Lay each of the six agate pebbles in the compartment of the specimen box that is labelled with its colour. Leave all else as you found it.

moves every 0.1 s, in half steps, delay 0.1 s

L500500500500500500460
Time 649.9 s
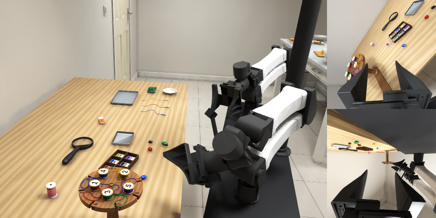C524 R559622513435534432571497430075 L513609421417550524553560560075

L497500507494506502460
L493502515487516502468
L489502527475528503500
L487504538469536505500
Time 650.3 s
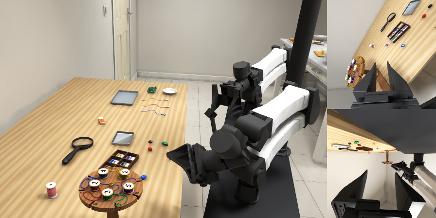C524 R559622513435534432571497430075 L513609422418550526555562555029

L486506546463544506500
L487508551459550507500
L485508552456552511500
L483510553458554512500
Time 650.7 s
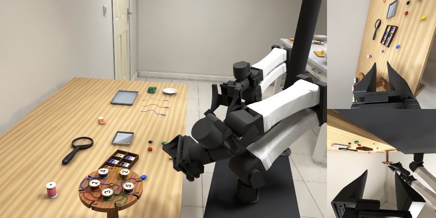C524 R559622513435534432571497430075 L511610430424555536564573523029

L482512551458554512500
L482512551459556514500
L482512551460556516500
L482514554461556517500
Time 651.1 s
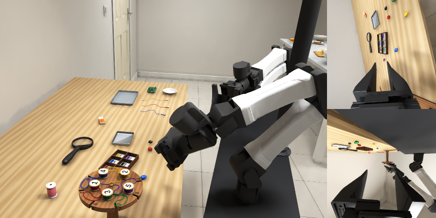C524 R559622513435534432571497430075 L507612441436561546556579474029

L484514555462556519500
L484514555464558518500
L484514555465558520500
L486516556466558521500
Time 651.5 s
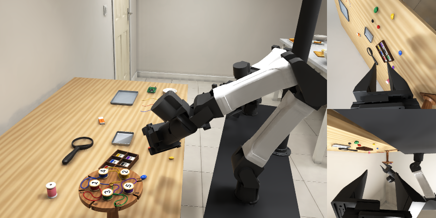C524 R559622513435534432571497430075 L504615451447566553530573439029

L487516555467558523500
L486516556468560524500
L486518556470560523500
L488522552472560522500
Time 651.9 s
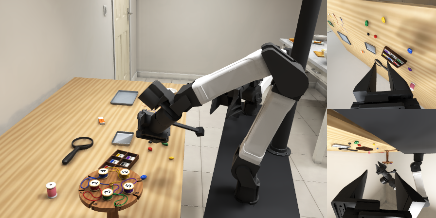C524 R559622513435534432571497430075 L501618462458571557492559420029

L489524551471560525500
L491526550474560525500
L491528550474560525500
L491530550476562524500
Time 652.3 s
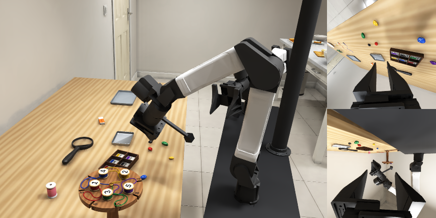C524 R559622513435534432571497430075 L499622472469575558452540422029

L490530548477562526500
L492530547479562526500
L490532546481560525500
L489536544481558525500
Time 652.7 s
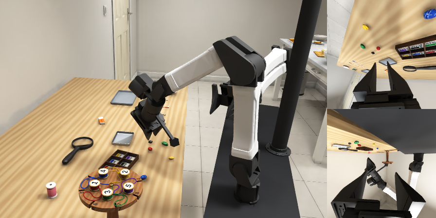C524 R559622513435534432571497430075 L498627480478579557423522440029

L490538541484552523500
L492538537487546519500
L495536531489538515500
L494532523490532514500
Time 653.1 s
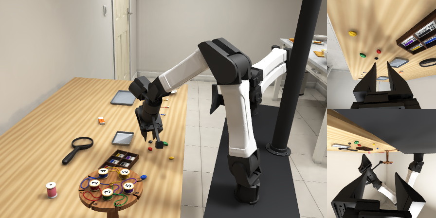C524 R559622513435534432571497430075 L496635489487583555404503472029

L496522515494522509500
L499512508
hold
hold
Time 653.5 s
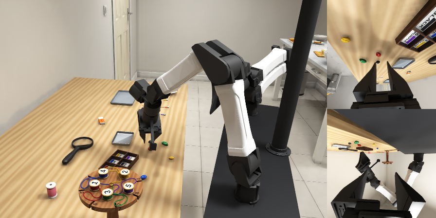C524 R559622513435534432571497430075 L495638491489584553401497484029

L500502503
L500512507
L502524513
L505536518500502500500
L505542518502502499500
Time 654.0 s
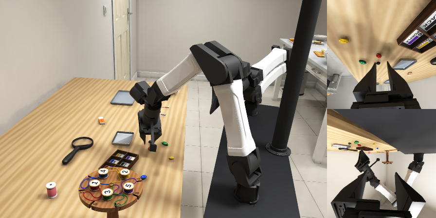C524 R559622513435534432571497430075 L495640492489584553401497485029

L504540517
L504534512
L503526508
L502518503
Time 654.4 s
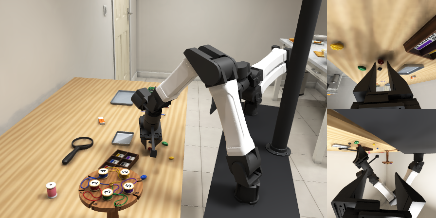C524 R559622513435534432571497430075 L496648496490584554401498486029

L501510502
hold
hold
L498502501500500500497
L498500501
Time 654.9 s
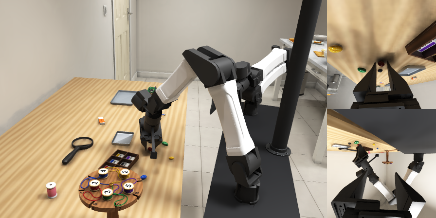C524 R559622513435534432571497430075 L497649496491584554401498486029

L498500501498500501497
hold
L500502500500500500497
hold
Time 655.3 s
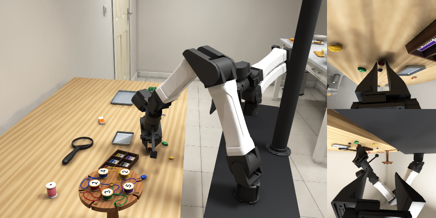C524 R559622513435534432571497430075 L496649496490584554401498486020

L500504500500500500497
hold
L500502500500500500497
hold
